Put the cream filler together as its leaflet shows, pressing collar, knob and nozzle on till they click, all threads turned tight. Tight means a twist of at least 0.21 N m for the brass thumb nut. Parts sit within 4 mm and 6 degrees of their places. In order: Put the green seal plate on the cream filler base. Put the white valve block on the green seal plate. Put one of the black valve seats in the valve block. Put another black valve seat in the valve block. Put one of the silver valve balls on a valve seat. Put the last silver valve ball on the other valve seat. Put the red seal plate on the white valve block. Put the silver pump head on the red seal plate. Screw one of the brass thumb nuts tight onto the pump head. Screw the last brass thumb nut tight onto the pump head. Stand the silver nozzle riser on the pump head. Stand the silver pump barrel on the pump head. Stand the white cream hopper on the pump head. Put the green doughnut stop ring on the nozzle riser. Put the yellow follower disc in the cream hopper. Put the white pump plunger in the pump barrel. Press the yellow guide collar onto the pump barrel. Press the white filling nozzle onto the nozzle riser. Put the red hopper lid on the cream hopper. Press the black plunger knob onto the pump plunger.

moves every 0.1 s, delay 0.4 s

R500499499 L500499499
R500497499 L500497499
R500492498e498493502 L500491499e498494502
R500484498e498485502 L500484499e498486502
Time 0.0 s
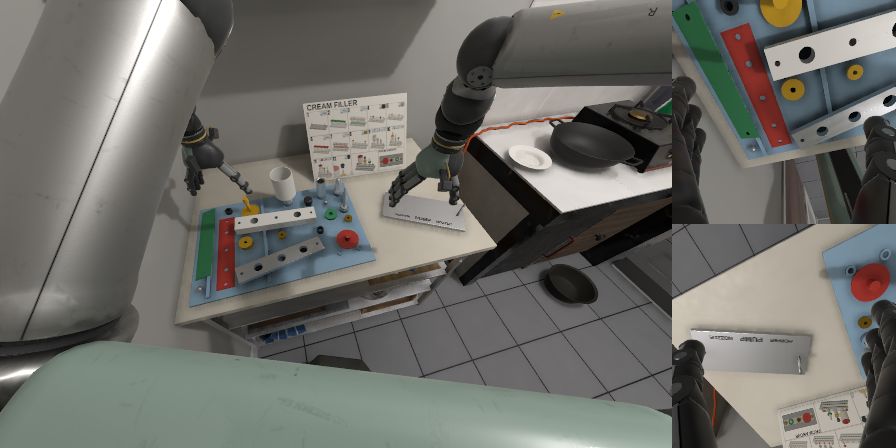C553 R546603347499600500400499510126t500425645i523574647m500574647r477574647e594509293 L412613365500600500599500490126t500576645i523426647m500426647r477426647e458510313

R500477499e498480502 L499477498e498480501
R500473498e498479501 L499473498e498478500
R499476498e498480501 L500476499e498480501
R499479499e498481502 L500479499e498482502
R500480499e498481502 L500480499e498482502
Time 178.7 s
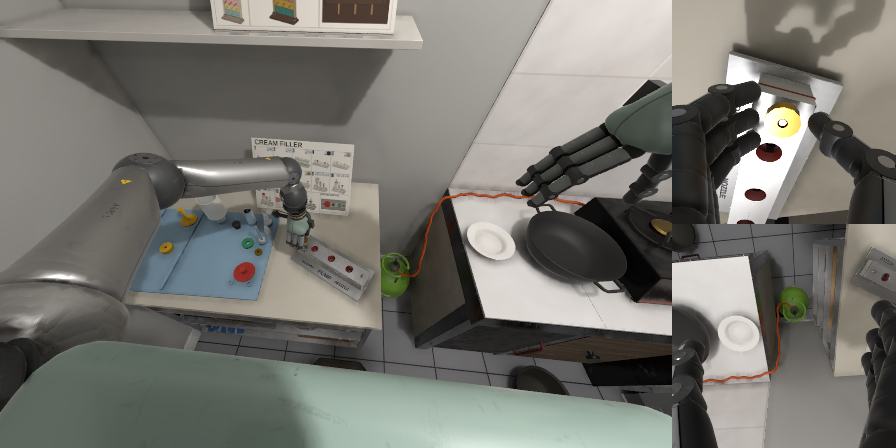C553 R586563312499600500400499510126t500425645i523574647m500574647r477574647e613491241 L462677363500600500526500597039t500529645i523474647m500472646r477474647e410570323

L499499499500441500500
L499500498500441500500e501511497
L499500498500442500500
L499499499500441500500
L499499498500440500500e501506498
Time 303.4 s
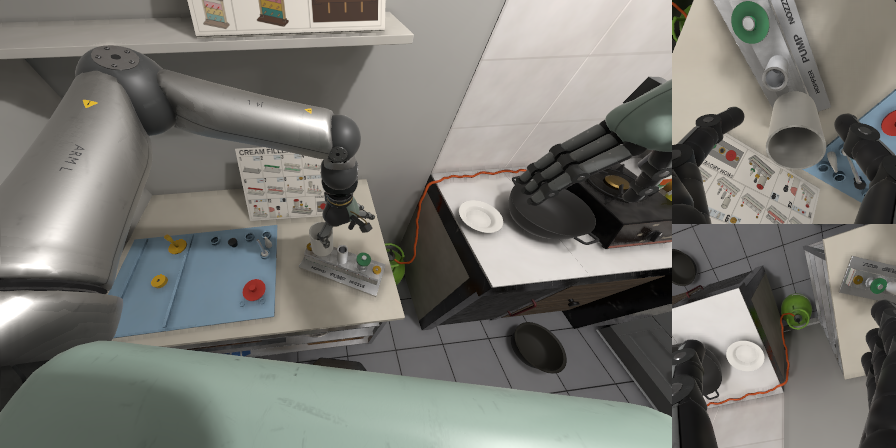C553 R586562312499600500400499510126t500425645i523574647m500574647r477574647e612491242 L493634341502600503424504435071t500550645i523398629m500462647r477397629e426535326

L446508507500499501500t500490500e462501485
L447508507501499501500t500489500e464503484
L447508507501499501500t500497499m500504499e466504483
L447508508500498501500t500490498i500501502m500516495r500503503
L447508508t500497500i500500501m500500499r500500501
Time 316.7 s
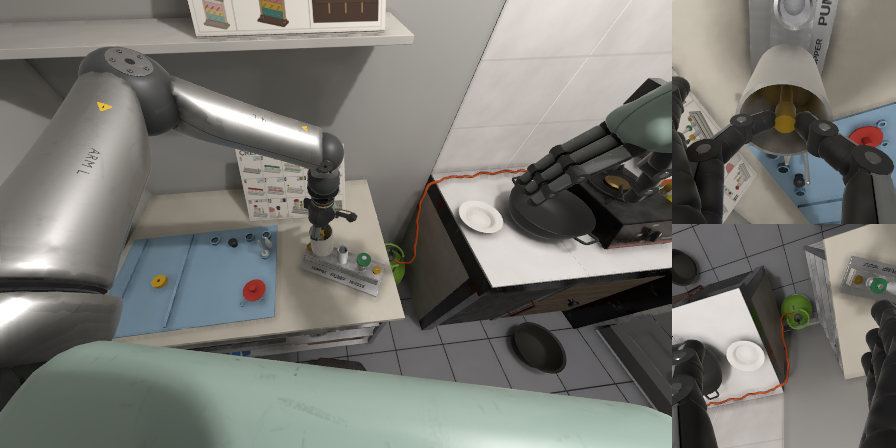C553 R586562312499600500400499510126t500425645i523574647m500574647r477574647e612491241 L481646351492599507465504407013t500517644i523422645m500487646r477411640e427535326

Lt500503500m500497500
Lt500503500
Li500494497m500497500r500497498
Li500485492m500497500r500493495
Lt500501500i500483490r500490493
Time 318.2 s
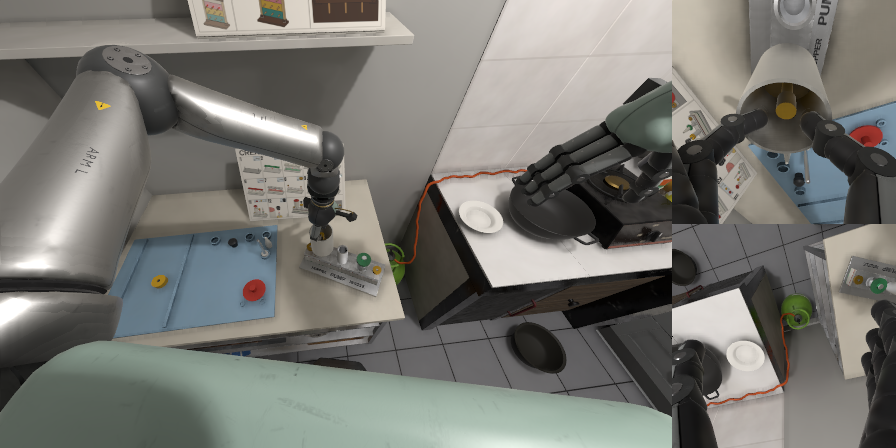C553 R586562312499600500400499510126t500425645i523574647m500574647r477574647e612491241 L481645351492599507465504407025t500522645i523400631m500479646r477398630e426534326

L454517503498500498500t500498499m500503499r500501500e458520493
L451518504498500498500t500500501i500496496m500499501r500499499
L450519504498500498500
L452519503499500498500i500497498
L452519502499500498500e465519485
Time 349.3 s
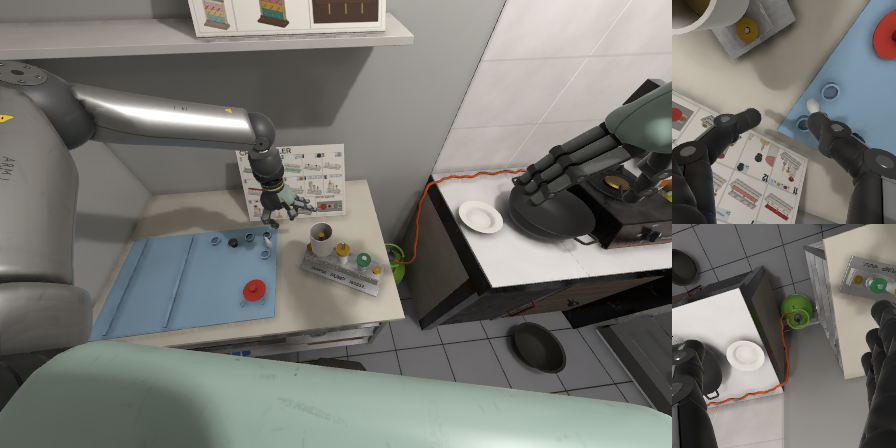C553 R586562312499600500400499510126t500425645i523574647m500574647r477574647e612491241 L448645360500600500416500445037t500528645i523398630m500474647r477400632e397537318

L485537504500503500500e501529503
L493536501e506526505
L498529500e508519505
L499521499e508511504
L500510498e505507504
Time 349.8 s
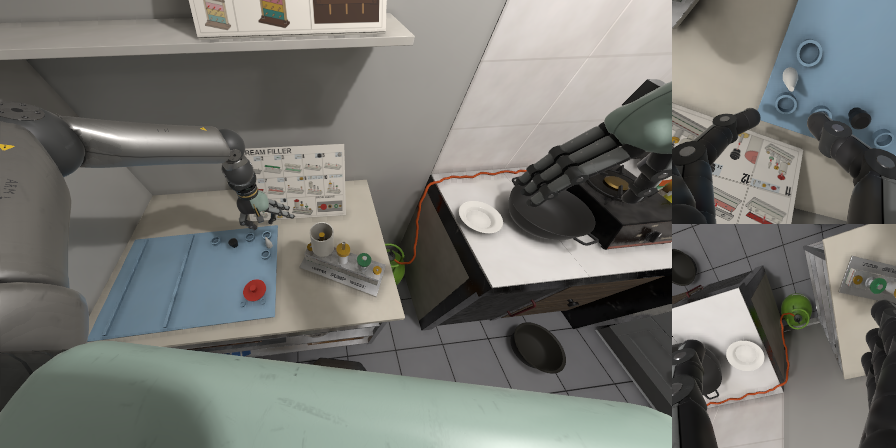C553 R586562312499600500400499510126t500425645i523574647m500574647r477574647e613491242 L427659367501600500409501458038t500528645i523397629m500473647r477401632e389547315

hold
L500499499
hold
hold
hold
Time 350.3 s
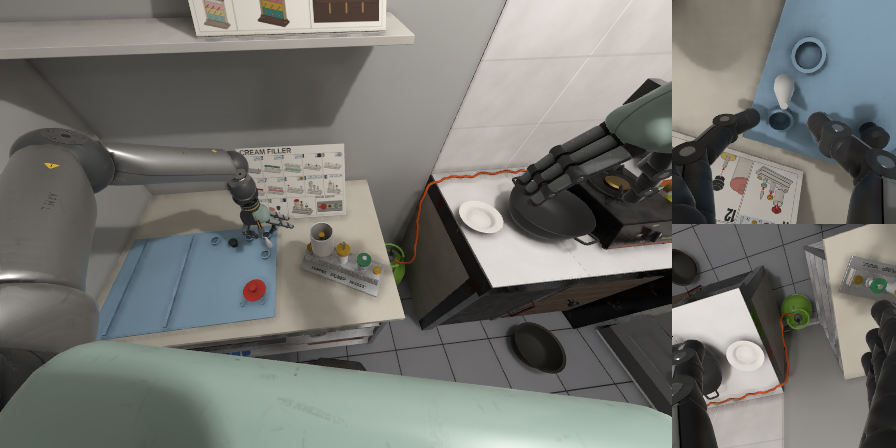C553 R586562312499600500400499510126t500425645i523574647m500574647r477574647e613491241 L425673367501600500409501459038t500528645i523397629m500473647r477401632e392556317

hold
L501499498
hold
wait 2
L500506500
L500514500500501501500
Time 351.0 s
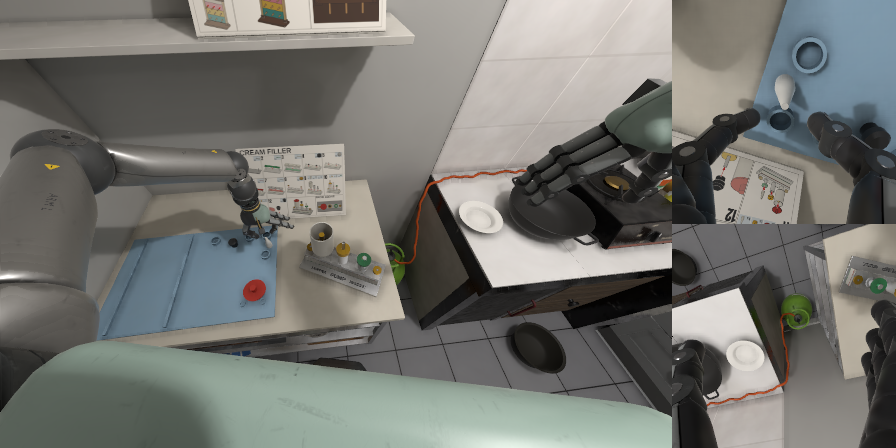C553 R586562312499600500400499510126t500425645i523574647m500574647r477574647e613491241 L426673367501600500409501459038t500528645i523397629m500473647r477401632e391556317

L500521499
L500523499
L500523498
L500521499t500498500m500502500r500497497
L500517499t500495500m500505500
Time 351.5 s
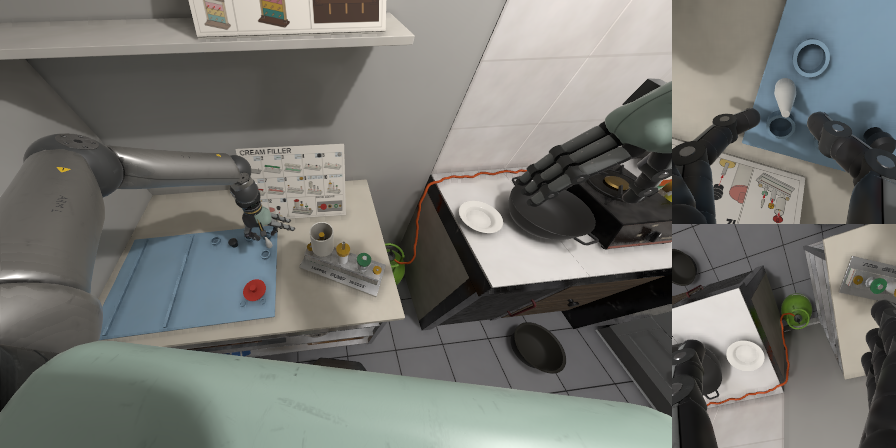C553 R586562312499600500400499510126t500425645i523574647m500574647r477574647e613491242 L426677368500600500408500460038t500528645i523397629m500473647r477401632e393558317

L500514499t500492500m500509500
L499507499t500489500m500510500
Lt500498499m500504499
Lt500494498i500503503m500509497r500498498
L500499499t500491497i500506505m500514495r500501501
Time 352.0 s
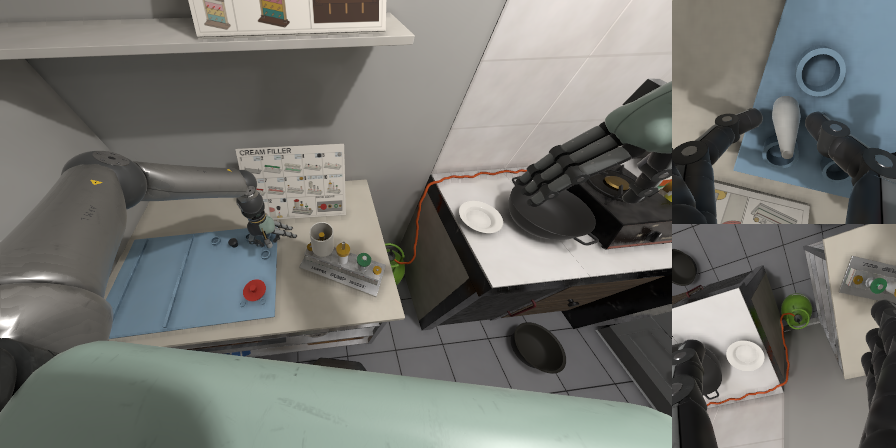C553 R586562312499600500400499510126t500425645i523574647m500574647r477574647e613491241 L426688367500600500408500460034t500527645i523397629m500475647r477401632e397566318

Lt500489496i500506505m500515494r500504503
Lt500490497i500506505r500506504
Lt500490497i500506505m500515495r500506504
Li500506505r500507504
L500497499i500506504r500507504
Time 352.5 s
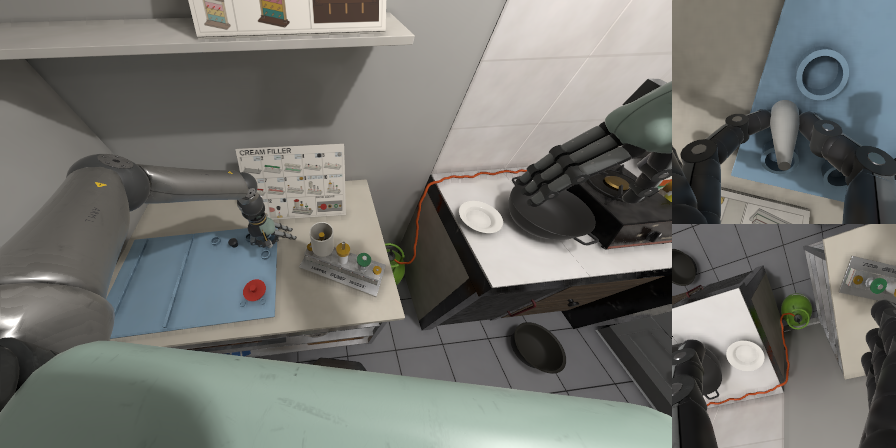C553 R586562312499600500400499510126t500425645i523574647m500574647r477574647e613491241 L426690368500600500408500460019t500520644i523401633m500483646r477403634e398568318

L500490499m500515494r500507504
L500481499i500503502r500507504
L500470499i500504502r500507504e494479500
L500461498
L500458499
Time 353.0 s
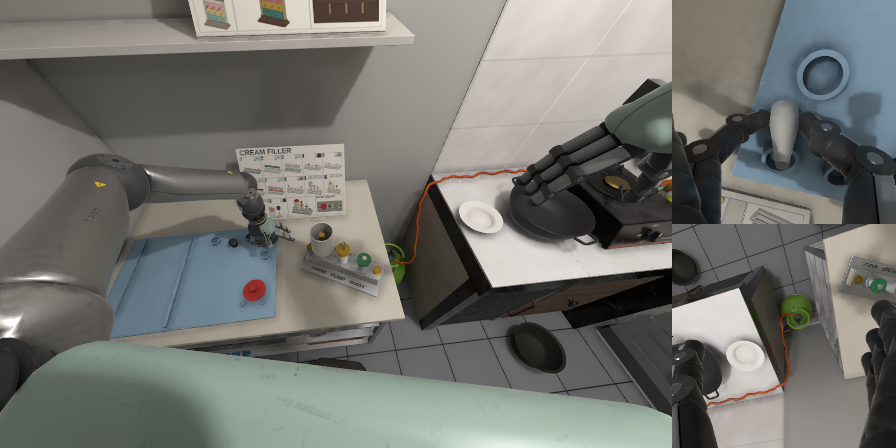C553 R586562312499600500400499510126t500425645i523574647m500574647r477574647e613491241 L426690367500600500408500460019t500519644i523410639m500483646r477413641e397568318

L499458499i500504502
L499456499i500505502r500501500
L500457499
L502456499i500504502r500501500e498475497
L507458496
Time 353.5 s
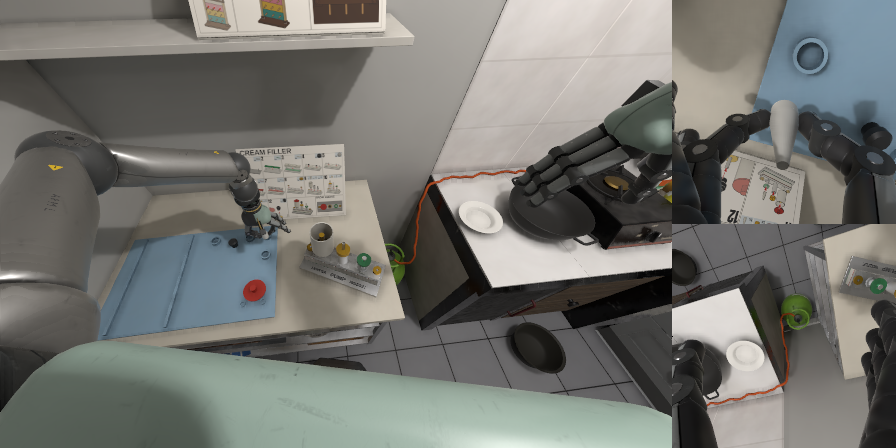C553 R586563312499600500400499510126t500425645i523574647m500574647r477574647e613492241 L426671368500600501408500460019t500519644i523415642m500483646r477421645e392557317

L517461493500499501500
L527467490499498501500
L538477487499498500500
L545486485500498500500
L547494483500498500500e525497513
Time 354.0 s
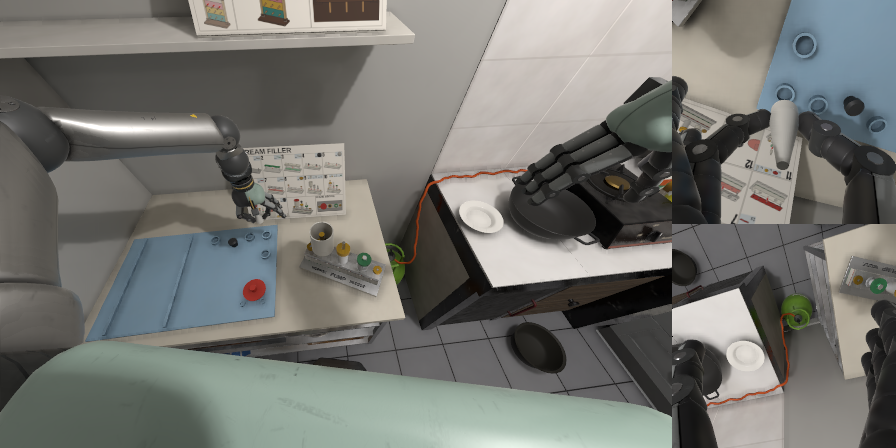C553 R586562312499600500400499510126t500425645i523574647m500574647r477574647e613491241 L428647367500600501408500460019t500519644i523421645m500483646r477422645e387543313

L550496483500498500500e528497514
L549496483500498500500e531500514
L549497482499498500500e532500513
L547497483500498499500e535501512
L549497483500498499500e537500511
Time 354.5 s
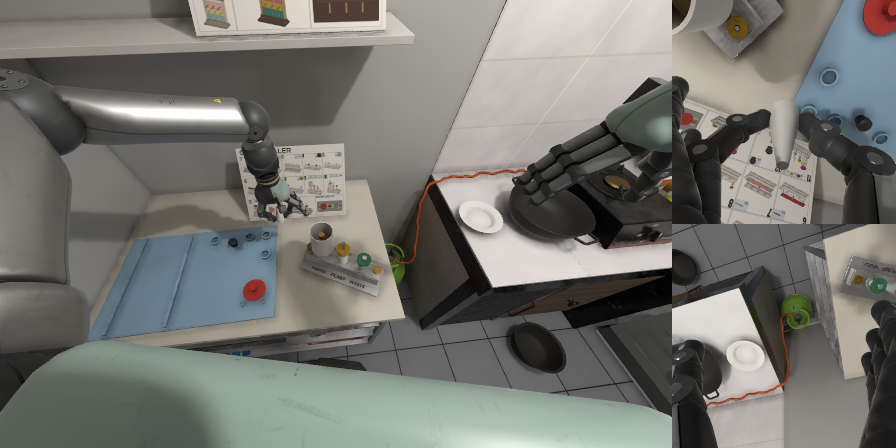C553 R586562312500600500400499510126t500425645i523574647m500574647r477574647e612491241 L451639360499600500410500456019t500519644i523421645m500483646r477423645e395538317

L548497483500498500500e542494509
L548496483500498500500e544491506
L549496483500498499500
L548497483500497499500
L546500483
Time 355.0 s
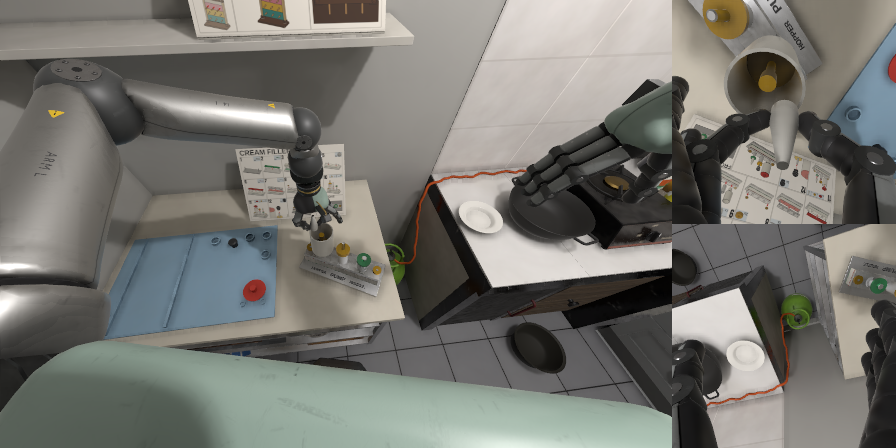C553 R586563312499600500400499510126t500425645i523574647m500574647r477574647e612491241 L478638351500600500412500453019t500519644i523421645m500483646r477423645e413538324

L544505484500498500500
L537516487e540512499
L528526490501499499500
L516532493501499499500
L506534496
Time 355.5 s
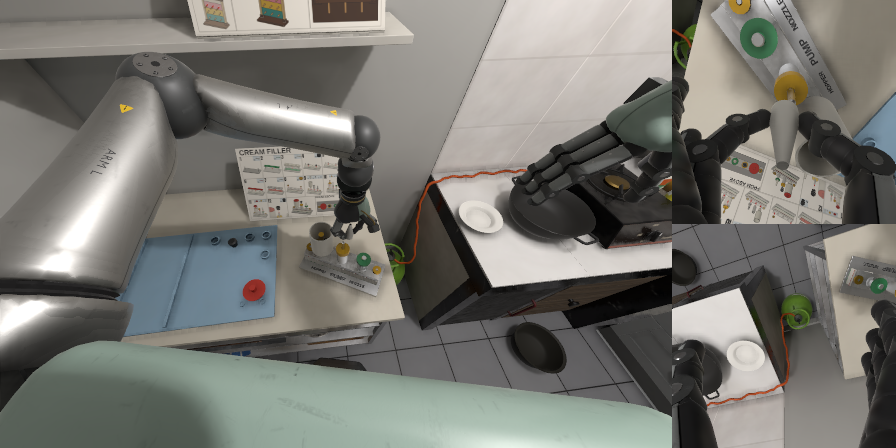C553 R586562312499600500400499510126t500425645i523574647m500574647r477574647e612491241 L505637342500600500414500449019t500519644i523421645m500483646r477423645e436537327

L500529499
L498519499
L498509499
hold
L500499499
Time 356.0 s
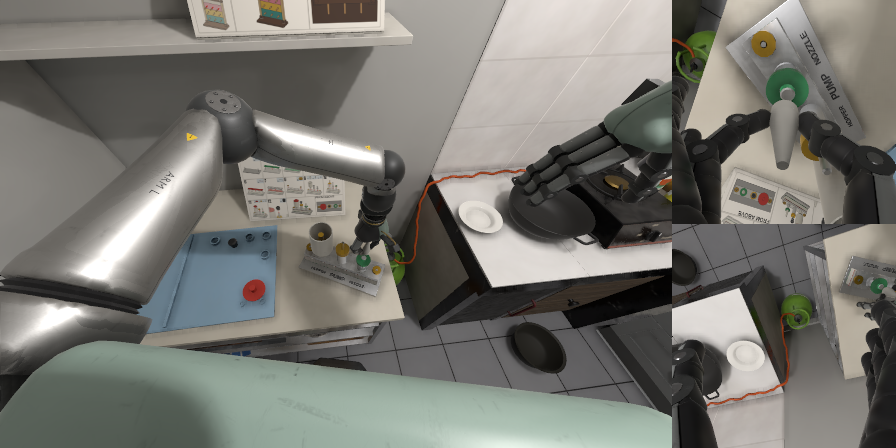C553 R586563312499600500400499510126t500425645i523574647m500574647r477574647e612491242 L516653338500600500415500447019t500519644i523421645m500483646r477422645e450547326

hold
hold
L498500499
L498502498
L498503497501500499500
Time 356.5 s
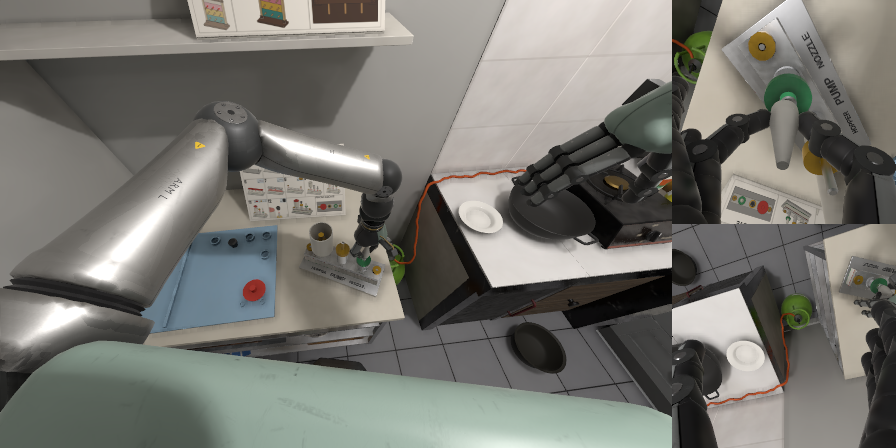C553 R586562312499600500400499510126t500425645i523574647m500574647r477574647e612491242 L516657339500600500415500447019t500519644i523421645m500483646r477422645e451551327

L498503497
L498502498501500499500
L498503498
L498503498
L498503498
L499502499
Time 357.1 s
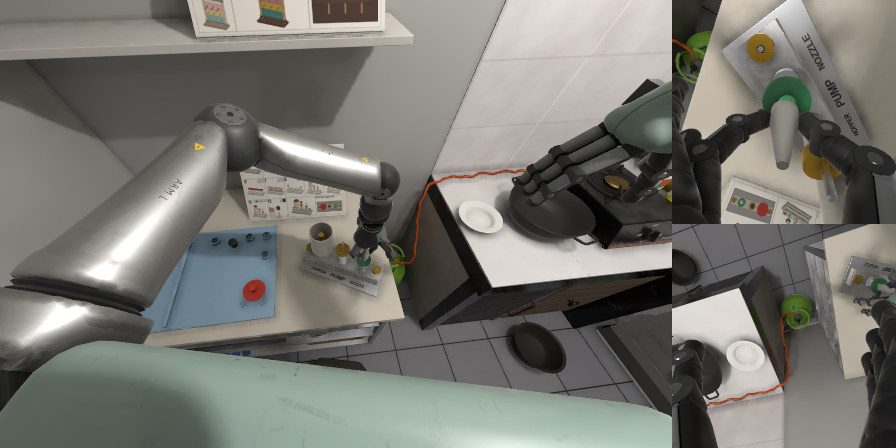C553 R586562312499600500400499510126t500425645i523574647m500574647r477574647e612491242 L516658338501600501415501447019t500519644i523421645m500483646r477422645e450552327

L499503499
L499503499
L499504499
L499506499
L499499499
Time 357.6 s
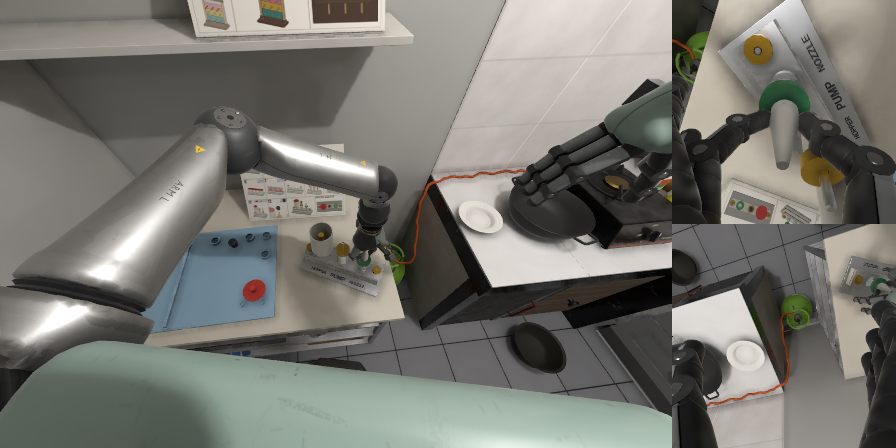C553 R586562312499600500400499510126t500425645i523574647m500574647r477574647e612491242 L516660338501600502415502447019t500519644i523421645m500483646r477422645e450553327

hold
hold
hold
hold
hold
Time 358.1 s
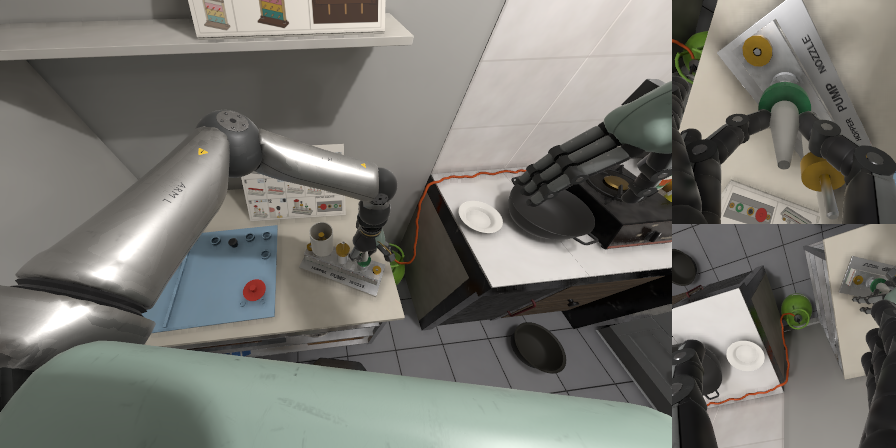C553 R586562312499600501400499510126t500425645i523574647m500574647r477574647e612491242 L516661338501600502415502447018t500519644i523421645m500483646r477422645e450554327

Li500501500m500514495
Lt500495499m500507498
Lt500501500i500499500m500501500
Li500499500m500500499
Lm500500499
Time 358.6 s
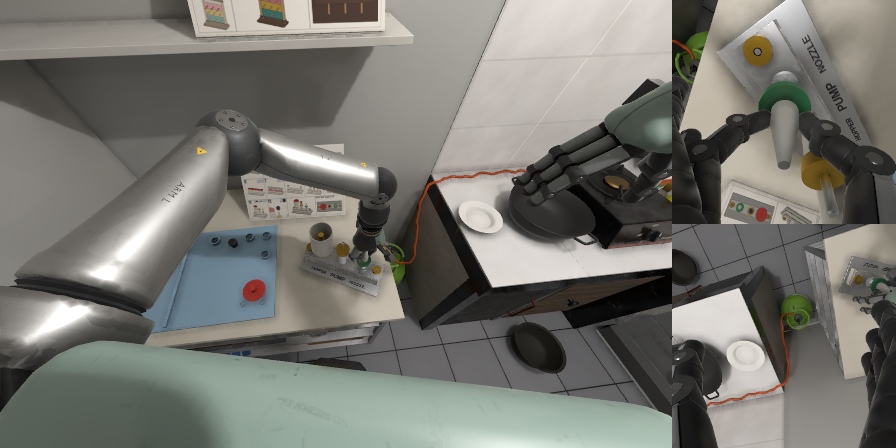C553 R586562312499600500400499510126t500425645i523574647m500574647r477574647e612491242 L516661338501600502415502447018t500519645i523421645m500483646r477422645e450554327

Lt500501500m500499500
Lt500501500m500499500
Lt500503500m500497500
hold
Li500495497r500494497
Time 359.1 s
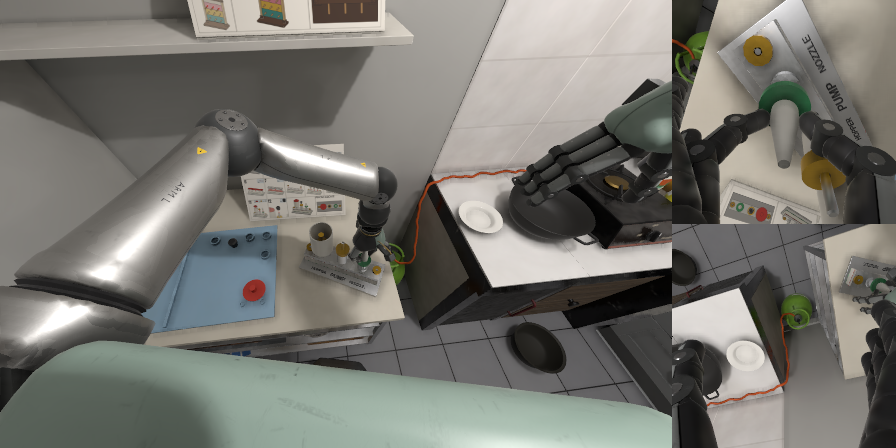C553 R586562312499600500400499510126t500425645i523574647m500574647r477574647e612491242 L516661338501600502415502447023t500521645i523421645m500481646r477422645e450554327

Li500487492r500485492
L499491499i500486492m500499500r500483490
L499479499t500499500i500481487r500482488
L499475499t500496500m500503500r500487490
L499478499t500495500m500504500
L499480499t500495500m500504500r500498498
L499481499t500495500m500504500
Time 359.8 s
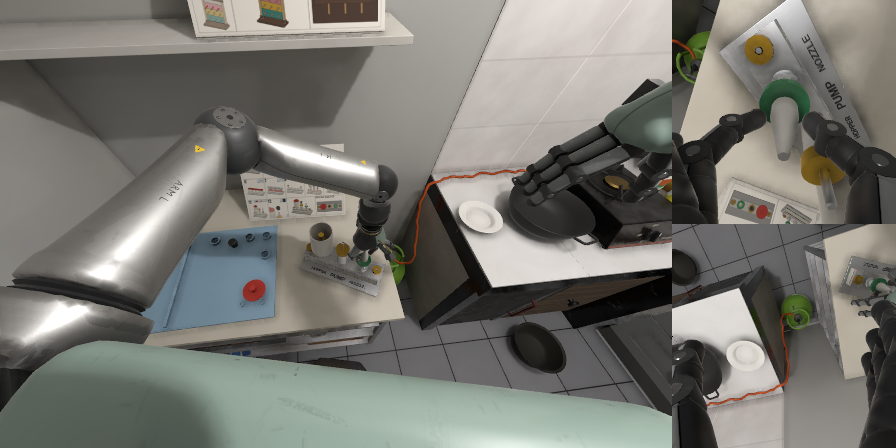C553 R586563312499600500400499510126t500425645i523574647m500574647r477574647e612491241 L516658338501600502415502447028t500524645i523408638m500478646r477408637e450553327

L499486499t500495500m500504500
Lt500495500m500504500
Lt500495500m500504500
L499502500t500495500m500504500
L499504499t500495500m500504500
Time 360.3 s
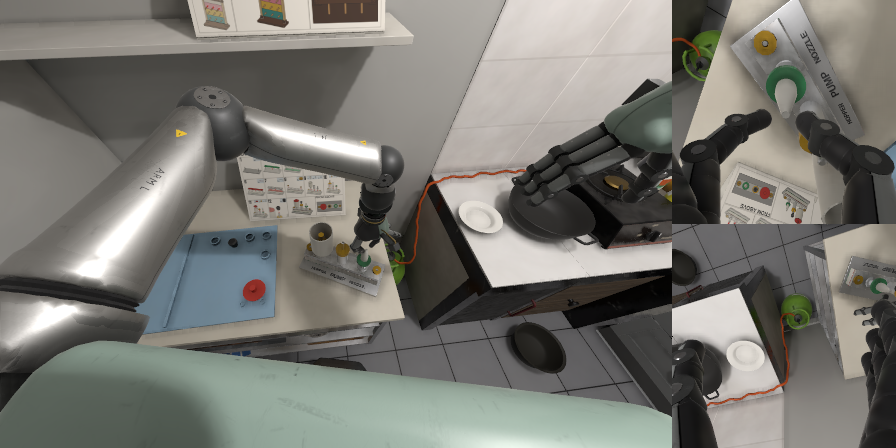C553 R586562312499600500400499510126t500425645i523574647m500574647r477574647e612491242 L516647338502600502415502447018t500518645i523398629m500483646r477400631e448546327

L499505499501500500500t500495500m500504500
L499505499t500495500m500504500
L499504499t500499500m500504500
L498505499m500501500
L498507499t500496498i500501501m500509496r500499499
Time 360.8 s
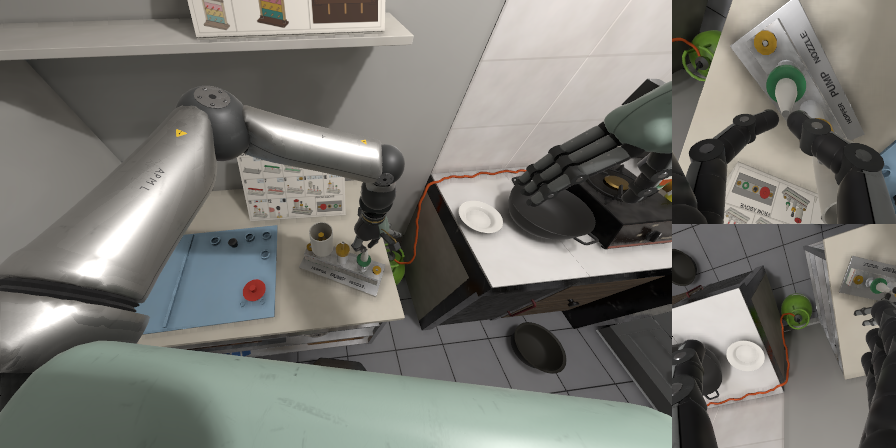C553 R586562312499600500400499510126t500425645i523574647m500574647r477574647e612491242 L516648338501600502415502447005t500511645i523398629m500489646r477400632e448546327

L498508499i500503502r500501500e502503500
L498509499i500504503r500501501e502503500
Li500503503
L498506498i500505504r500499499
hold
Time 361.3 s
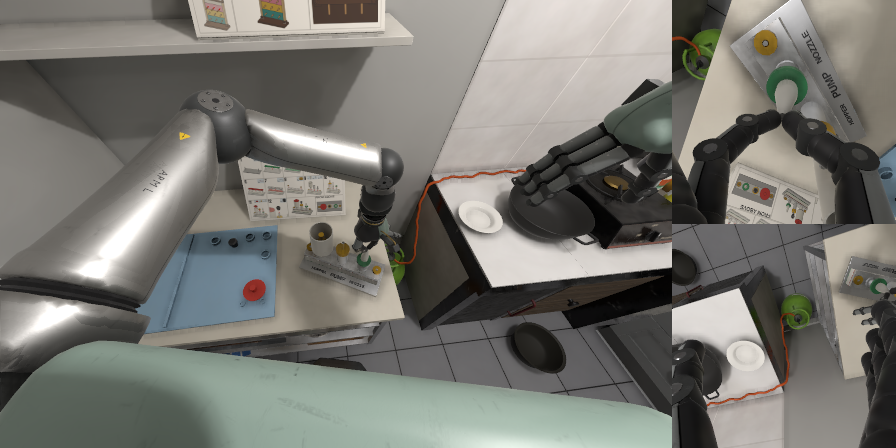C553 R586563313499600501400499510126t500425645i523574647m500574647r477574647e612491242 L516649338501600503415503447000t500507644i523398630m500490646r477401632e448547327

hold
Li500502501m500508497r500502501
L499501499t500499500i500501500m500504499r500501501
L498497499t500501500i500499499m500501500r500499500
L497490498i500498499m500499500
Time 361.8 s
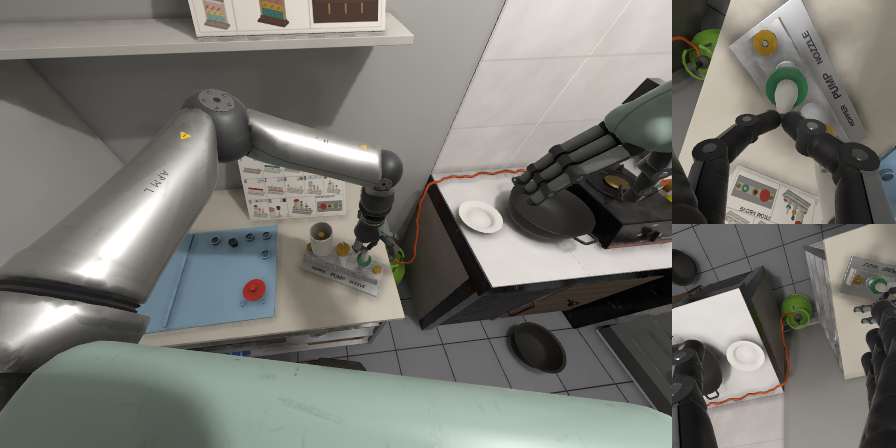C553 R586562313499600500400499510126t500425645i523574647m500574647r477574647e612491242 L516650338501600503415503447000t500507644i523404635m500490646r477403634e449547327

L494482497
L484479496500499500500t500504500i500498499m500497500r500499499
L471480494t500504501i500496497m500498500r500496497
L460488492499499500500t500507501i500495496m500495500e464489501
L452496491499498500500t500510501i500496496m500492500
L449500491499498500500t500512500i500497497m500490500r500496497
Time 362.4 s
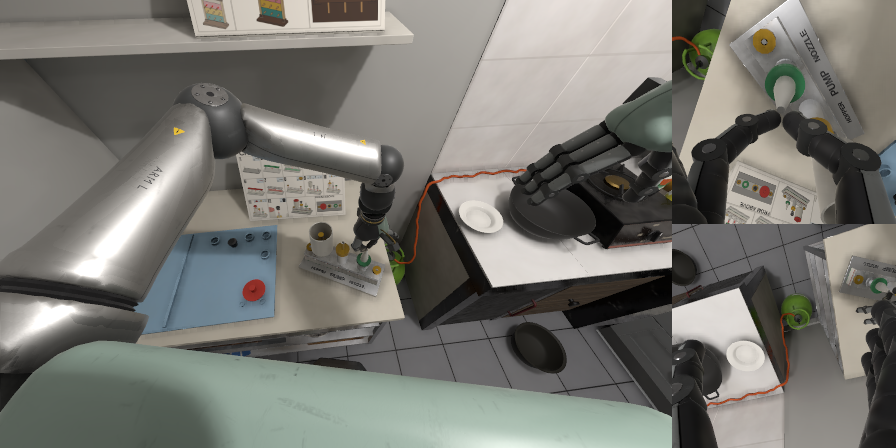C553 R586562312499600500400499510126t500425645i523574647m500574647r477574647e612491241 L515646337501600502415502447001t500508644i523404635m500490646r477404635e446544327

L448500491499498500500t500512500m500490500
L448500490499498500500r500498498e454499492
L449501490500498501500i500499499r500498498e455496489
L449500490500498501500
L449500490499498501500
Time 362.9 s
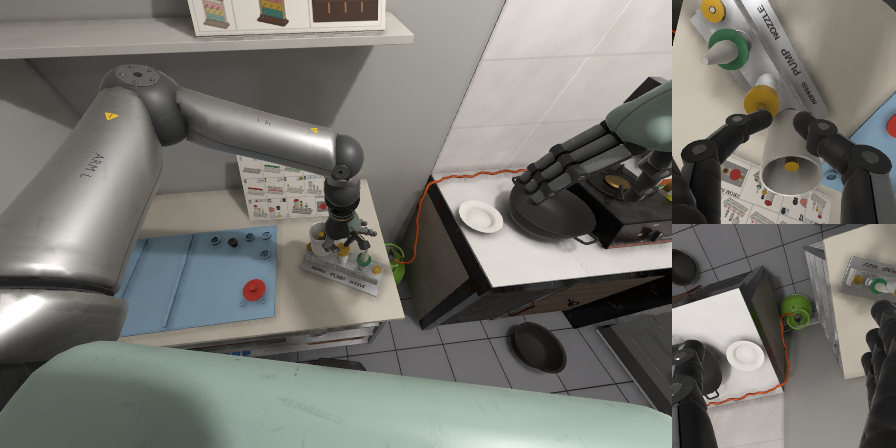C553 R586562312499600500400499510126t500425645i523574647m500574647r477574647e612491242 L494641334501600502417502445019t500518645i523399631m500481646r477399631e425540327

L449500491499498500500
L448501490499498500500e453501475
L449500490499498500500e456500472
L449501490499498501500e458502470
L450502490500498501500e461505467
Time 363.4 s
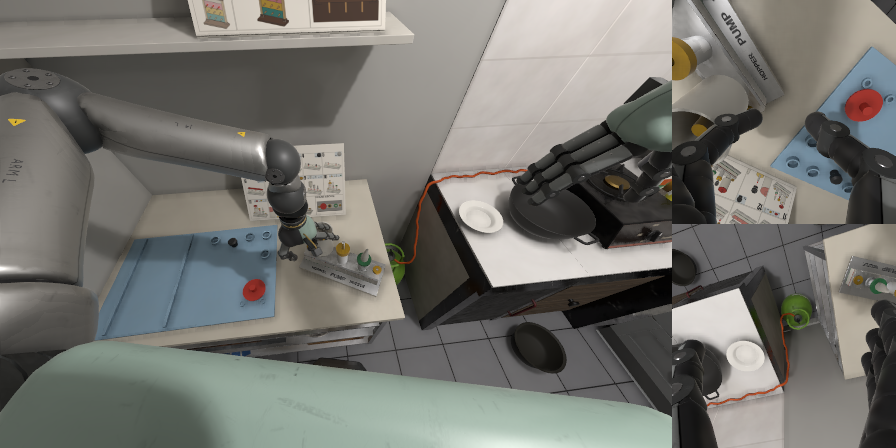C553 R586562312499600500400499510126t500425645i523574647m500574647r477574647e612491242 L466641329501600501419501442034t500526645i523398629m500475646r477399631e399539320

L451505491500498501500
L457514492
L465524493499499500500
L476532495
L487535497500499501500
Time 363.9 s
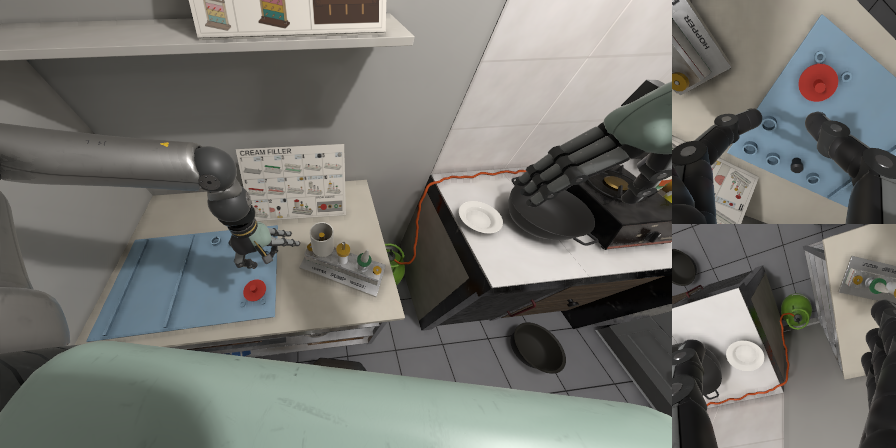C553 R586563312499600500400499510126t500425645i523574647m500574647r477574647e613492242 L438642324501600500421501439034t500527645i523398629m500475646r477399631e374541303

L496535499
L500534499e505519506
L500535499
L500534498
L500527499
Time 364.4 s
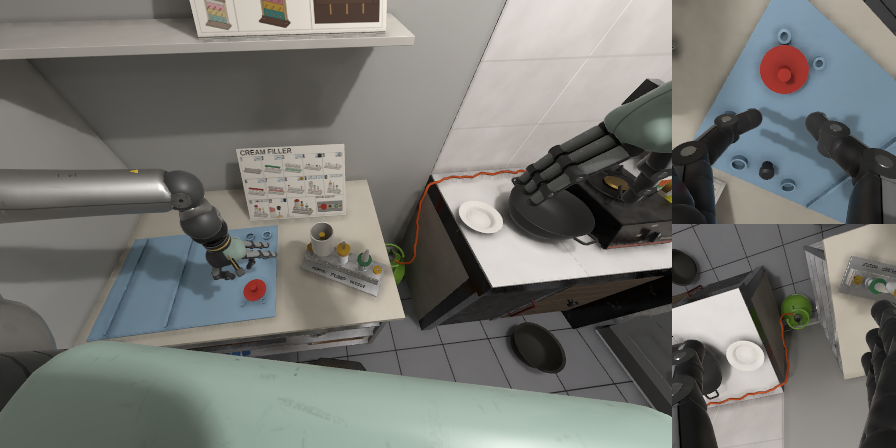C553 R587562313500600500400499510126t500425645i523574647m500574647r477574647e613491242 L422656322500600499422499437034t500527645i523398629m500475646r477399631e364550292

L500518499
L500510499
hold
hold
hold
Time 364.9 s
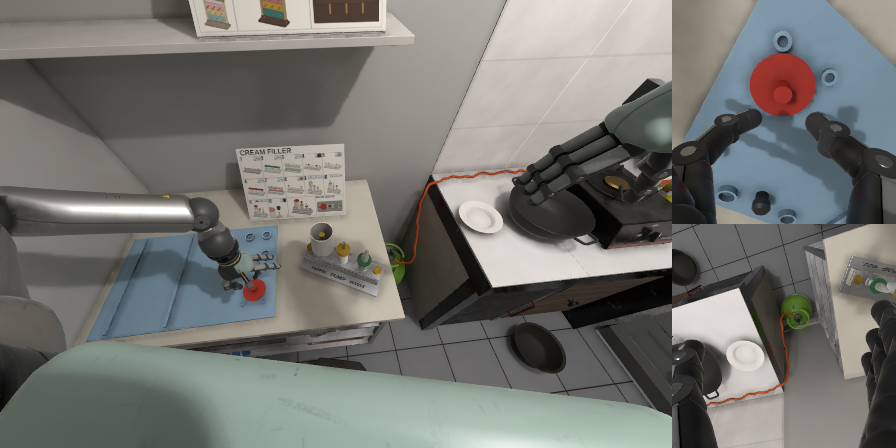C553 R586562312500600500400499510126t500425645i523574647m500574647r477574647e613491242 L421675321500600499422499437034t500527645i523398629m500475646r477399631e367559296

L500505499
L501512499501500499500
L501517499
L500519499t500499500m500501500r500498498e503514501
L500517500t500495500m500505500e503513501
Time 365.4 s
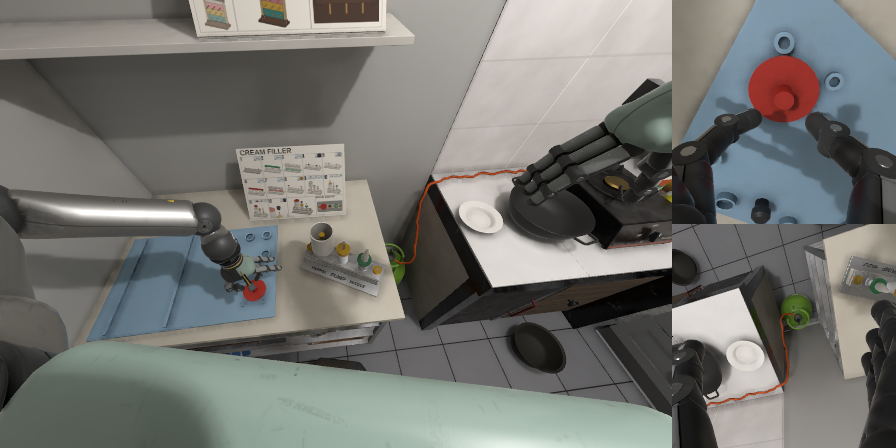C553 R586562313499600500400499510126t500425645i523574647m500574647r477574647e613491242 L421677321500600499422499437034t500527645i523398629m500475646r477399631e368560297

L500513499t500492500m500508500e504510502
L500506499t500490500m500510500
Lt500489500m500511500
Lt500497499i500501501m500505498r500498498
Lt500494497i500504503m500511495r500501500
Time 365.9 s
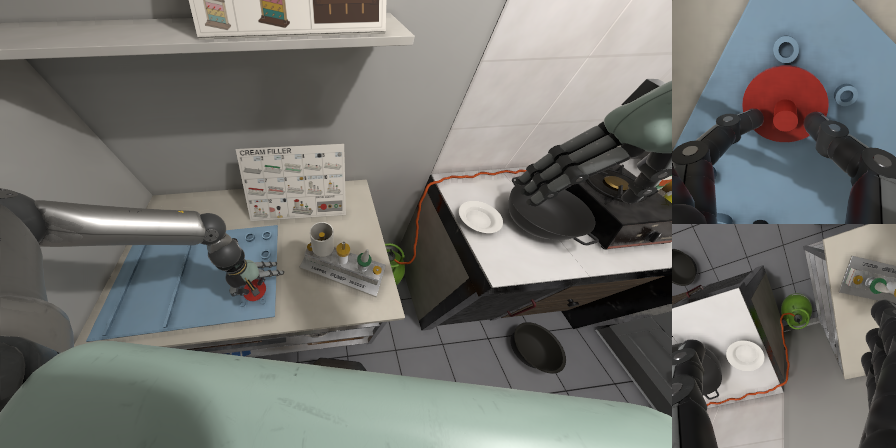C553 R586562313499600500400499510126t500425645i523574647m500574647r477574647e613491242 L422687322500600500422500437030t500524645i523398629m500477646r477400631e369566297

Lt500489495i500506505m500518492r500504503
Li500506505r500505504
Lt500488496i500506505m500518493r500504503
Li500507505r500503502
L500498499t500493498i500507504m500510497r500503502
